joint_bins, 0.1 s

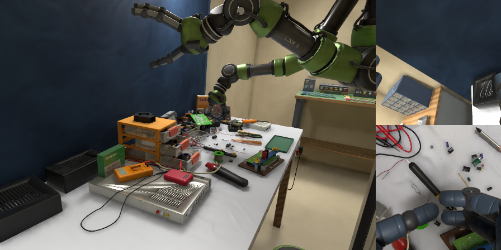R joints -8 16 64 31 -56 122, 577 -107 148, -3 -5 -100, -59 -81 6, 0, tips 0 -8 126, 12 9 129, -12 10 129. L joints 35 -6 124 32 -75 7, 559 444 496, 93 35 -9, 13 -54 -83, 126, tips 0 75 145, 12 -74 147, -12 -74 147. Torso joints 833. Base. Camera 166 945 475, 45 -84 -30, -87 -49 3

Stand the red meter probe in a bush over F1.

128 128 128 128 128 128 10 128 125 130 128 129 129 128 129 129 128 128 128 128 128 128 255 128 128 128 128 128 128 128 128 128 128 140 128 128
